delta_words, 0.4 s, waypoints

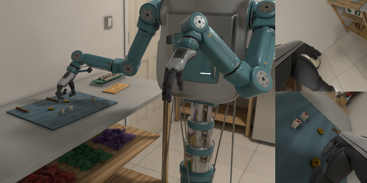R -367 529 1527, 0 100 0, -68 0 -74, 20, tips 16 22 106, 17 71 107, 6 43 74. L 113 299 927, 0 100 0, 49 0 87, 96, tips 15 12 123, 21 -106 124, 4 -106 125. Base. Camera 1406, 0 31 95, 100 0 0

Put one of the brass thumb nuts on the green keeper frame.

R left 1 down 20 away 1 close 1t500500500i500500500m500500500 L right 0 B500500500
